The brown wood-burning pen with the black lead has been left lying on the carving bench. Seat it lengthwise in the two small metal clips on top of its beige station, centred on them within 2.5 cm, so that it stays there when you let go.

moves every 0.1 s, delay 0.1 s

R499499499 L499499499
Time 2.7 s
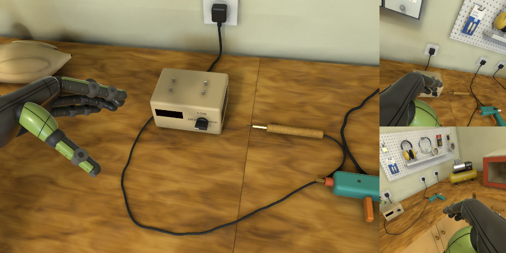C551 R455568191487562578595486528096t515488623i521606624m504606625r487607622l472604602e418610115 L466581316583554490489498401096t515512623i521394624m504394625r487393622l472396602e376577349

Lm500502500
Li498500500m500519499r500511501l500502501
Li496500500m500544485r500542494l502524507
Li495500500m502554462r502563467l506554496
Lm502539457r503549448l507560467
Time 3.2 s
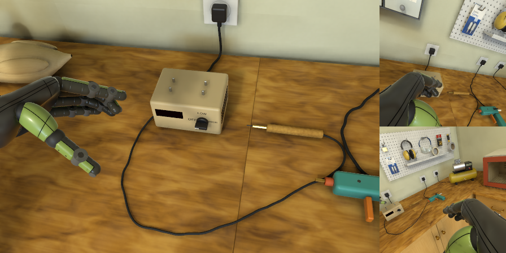C551 R455568191487562577595486528096t515488623i521606624m504606625r487607622l472604602e418610115 L466581316583554489489498401090t515512623i519395624m504419622r487412622l472404606e376577349

Li498500500m502515471l505536455
Lm501504488l501509467
Lm500501494r500500496l500499486
Lt500499500i500501500m500500496r500499495l500499495
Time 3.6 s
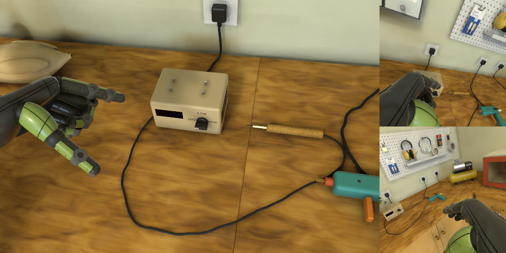C551 R455568191487562577595486528096t515488623i521606624m504606625r487607622l472604602e418610115 L466581316583554490489498401072t515512623i515395624m506456579r490461571l479462565e376577349

L508503504501500502500t500488501i500511501l500499497
L520509513501501504500t500485501i500513501
L531514520502502506500t500486501i500515501
L538517524502502508500t500487500i500514500
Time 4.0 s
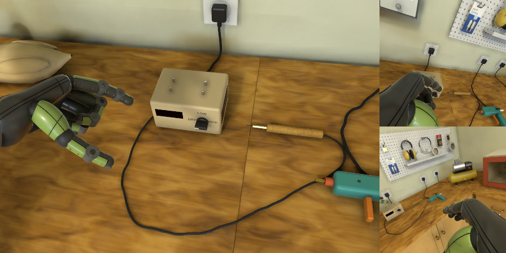C551 R455568191487562577595486528096t515488623i521606624m504606625r487607622l472604602e418610115 L471583318581557489488498401056t515502624i515405625m506456575r490460566l478461560e378577349

L541519526502501509500t500497500i500502500
L541519527503501509500t500487500i500511500m500500498r500500499l501500499
L541520527503501509500t500495500i500505500m500500499r500499500l501500500
L541519527503502509500r500500501
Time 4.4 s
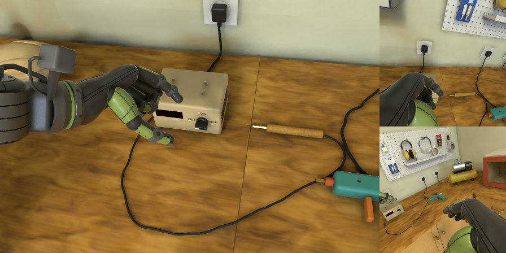C551 R455568191487562577595486528096t515488623i521606624m504606625r487607622l472604602e418610115 L488592330573568490486500401039t515490625i515416625m506456574r490460566l479461559e389580349

L542519527503502508500t500494499i500508499r499500500
L542519527502501508500t501482497i502519497m500500497r500500497l500500498
L541519527502501509500t500501500i500498500m500500501r500500499l500501500
L541519527503501508500r500500501l500500501
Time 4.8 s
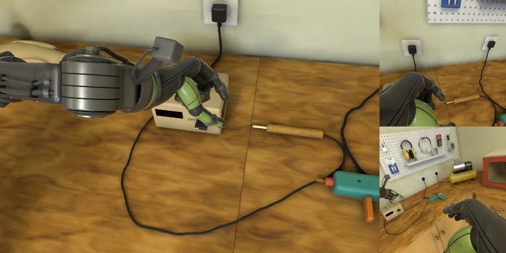C551 R455568191487562577595486528096t515488623i521606624m504606625r487607622l472604602e418610115 L507601342563577490483501401020t515479624i516430624m506456573r490460565l479461559e405591346

L541521525503501508500m500500502l500500501
L540524523503502509500
L537528519503502508500
L534531516503501508500
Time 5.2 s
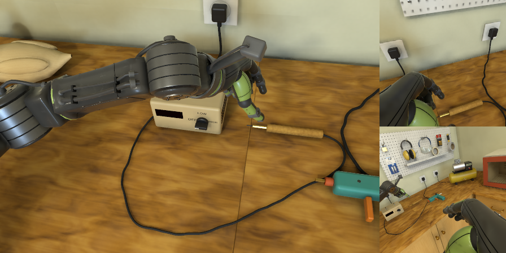C551 R455568191487562577595486528096t515488623i521606624m504606625r487607622l472604602e418610114 L525611353551585491480502402031t515485624i515422625m506456574r490460566l479461560e424600336

L527531510503501506500
L518529503503501504500
R498499499 L509520500
L502507499
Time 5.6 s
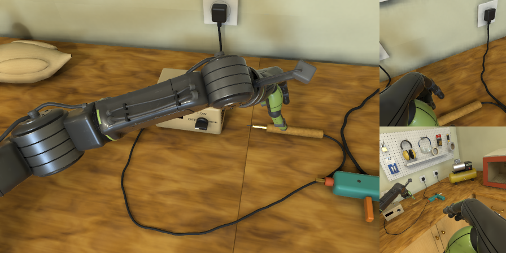C551 R455568191487562577595486528096t515488623i521606624m504606625r487607622l472604602e418610114 L537625358542590493478503403032t515486624i515421625m506456574r490460566l479461560e437602325

hold
hold
hold
hold
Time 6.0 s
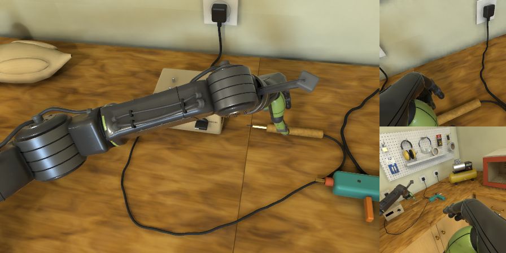C551 R455568191487562577595486528096t515488623i521606624m504606625r487607622l472604602e418610114 L538628358542590494478504403032t515486624i515421625m506456574r490460566l479461560e438603324

hold
L498497498
hold
hold
hold
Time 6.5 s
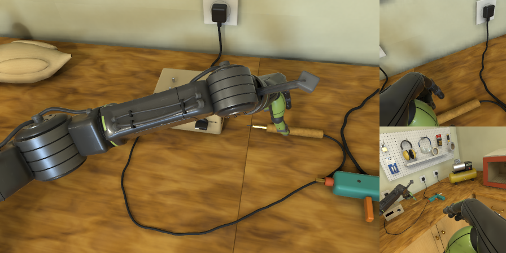C551 R455568191487562577595486528096t515488623i521606624m504606625r487607622l472604602e418610114 L538627358542590494478504403032t515486624i515421625m506456574r490460566l479461560e437603324

L504507501t500494500i500505500
L509517502501499500500
L511520501
L509518500501499499500t500492499i500507499m500500499r500500499l500500499
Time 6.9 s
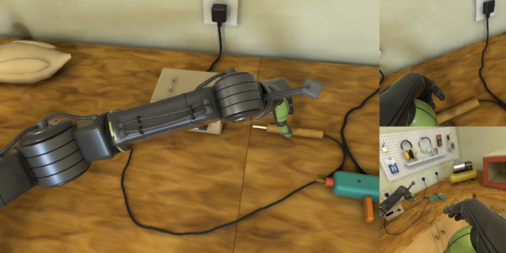C551 R455568191487562577595486528096t515488623i521606624m504606625r487607622l472604602e418610114 L541633359542591495479504402025t515481624i515426625m506456574r490460566l479461560e440603322

L506515500t499500500i500501500m500501500r501500500l501500500
L504512499t501489498i501511498m500500499r500500499l500500499
L503508499t500502501i500498501m500500501r500500501l500500501
L502506499
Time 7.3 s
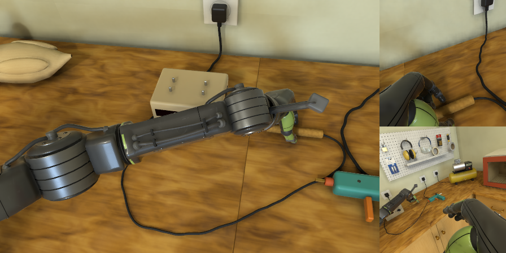C551 R455568191487562577595486528096t515488623i521606624m504606625r487607622l472604602e418610114 L544639359543590495479505402014t515474623i516433624m506457573r490460565l479461559e444604317

Lt499506501i499494501
Lt499507501
Lt499508501
Lt499509501
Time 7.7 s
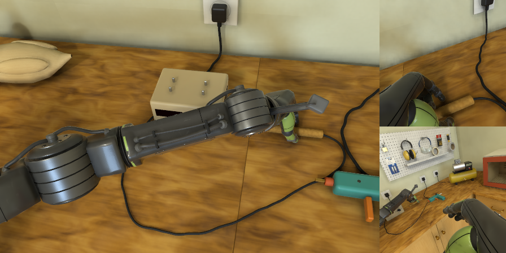C551 R455568191487562577595486528096t515488623i521606624m504606625r487607622l472604602e418610115 L545640359543590495480505402017t516474624i515427625m506457575r490460566l478461560e445604315

Lt499500501i500505500
L500500497t499498501
L500499498i500505500
L500499499t500497500i500505500
L499499499t500496500i500505500
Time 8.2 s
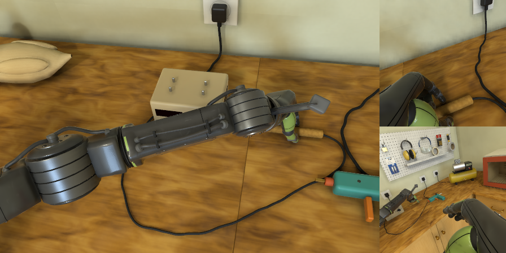C551 R455568191487562578595486528096t515488623i521606624m504606625r487607622l472604602e418610115 L545640359543590495479505402013t515472624i515431626m506457575r490460566l478461560e445603315

Lt500496500i500506500
Lt500496500i500506500
Lt500495500i501506500
Li500502500
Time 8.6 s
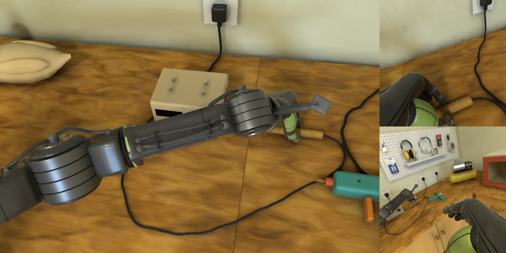C551 R455568191487562577595486528096t515488623i521606624m504606625r487607622l472604602e418610115 L545640359543590495479505402007t515469625i515438626m506457575r490460566l478461560e445604315

Lt500496498i501506498m500500499r500500499l500500499
Lt500490497i501512496m500500497r500500497l501500497
Lt501484494i503518493
Lt501485495i503514495m500500497r500500497l501499497
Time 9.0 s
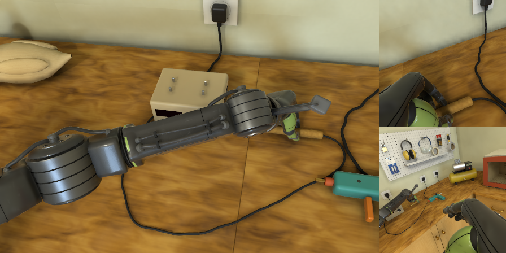C551 R455568191487562577595486528096t515488623i521606624m504606625r487607622l472604602e418610115 L545640359543590495479505402005t516468624i516440626m506457573r490460565l479461559e445604315

Lt501487496i502512496m500500497r500500497l501500497
Lt500493498i501507498m500500497r500500497l500500498
Lm500500497r500500497l500500498
L498494499m500500497r500500497l500500498
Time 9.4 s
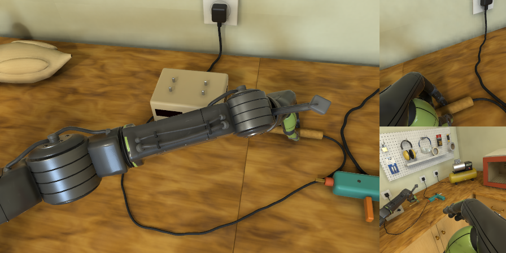C551 R455568191487562577595486528096t515488623i521606624m504606625r487607622l472604602e418610115 L545640359543590495479505402004t516468624i516440626m506456569r490460561l479461555e445604315

L497489499m500500497l500499498
L496482500
L496476500m500500497r500499499l500499499
L495468500
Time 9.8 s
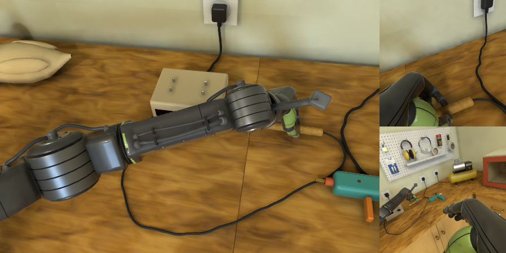C551 R455568191487562577595486528096t515488623i521606624m504606625r487607622l472604602e418610114 L544636359543590496479505402005t515468624i516440626m506456566r490460558l479460553e444603316

L493463501e496485507
L488458502m500499499r499499499l500499499
L482456504500500499500
L472463507t501491497i501508497r500499499
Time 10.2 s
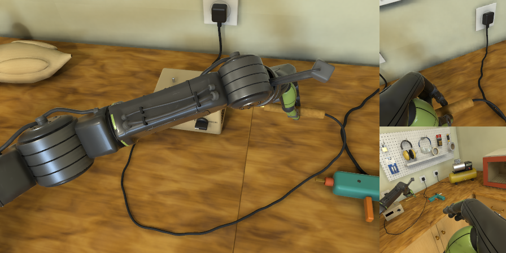C551 R455568191487562578595486528096t515488623i521606624m504606625r487607622l472604602e418610114 L541621360543590496479505402005t515468624i516440626m507456564r490459558l478459552e442597320

L461472510500500499500t501489497i501510497r500499499
L454484513500500499500t501488497i501512496
L451493514500500499500t502486496i502513495r500499499
L451497514500500499500t502485495i503515494e447491532
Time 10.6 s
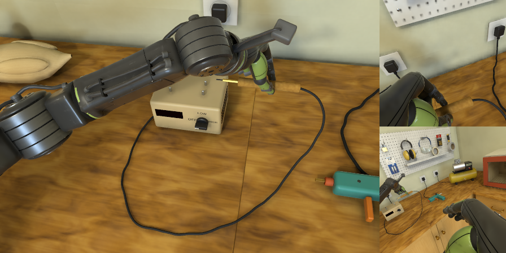C551 R455568191487562577595486528096t515488623i521606624m504606625r487607622l472604602e418610114 L526609365544590496480506402005t515467624i516440626m507455563r490458556l478458551e429597333

L452498513500500499500t502483495i503517494
L456499511
L460500509i502516494
L467502508m500500499
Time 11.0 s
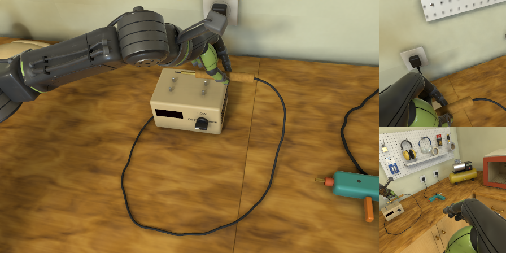C551 R455568191487562577595486528096t515488623i521606624m504606625r487607622l472604602e418610114 L506609371546589497480507402004t516467624i516440625m507455563r490457556l478458551e406591346

L473504507
L480505505t501486495i502514495l500500499
L487504503t501488496i502512496
L493502501t501490497i502511497
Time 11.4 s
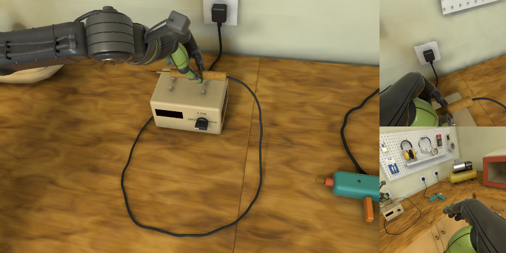C551 R455568191487562578595486528096t515488623i521606624m504606625r487607622l472604602e418610114 L495611374546589497480507402004t516467624i516440625m507455562r490457556l478458551e392581349

Lt501493498i501507498
Lm500500501l501500501
hold
hold
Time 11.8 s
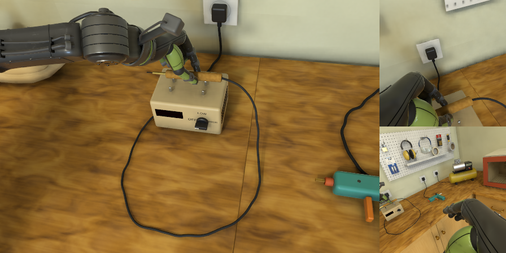C551 R455568191487562577595486528096t515488623i521606624m504606625r487607622l472604602e418610114 L493612375545589497480507402005t516468624i516440626m507455563r490457556l478458551e390580349

L500502498500500501500
L500506496
L500509497501500501500
L499509499501500501500
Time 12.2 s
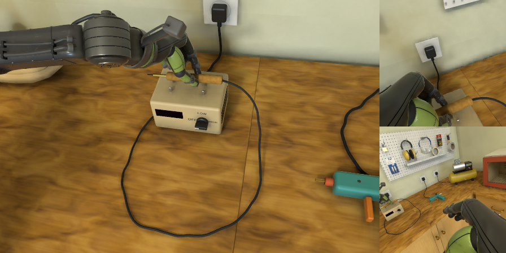C551 R455568191487562577595486528096t515488623i521606624m504606625r487607622l472604602e418610114 L493614374545589497480506402005t516467624i515440626m507455563r490457556l478458551e391580349

L499508499
L498506499
L498504499
L499502499
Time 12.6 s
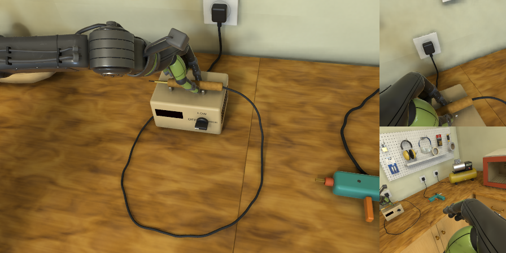C551 R455568191487562577595486528096t515488623i521606624m504606625r487607622l472604602e418610114 L493618374544590497480507402005t516467624i515440626m507455563r490457556l478458551e391580349

hold
hold
Lt500495499i501506498
Lt500498500i500502500
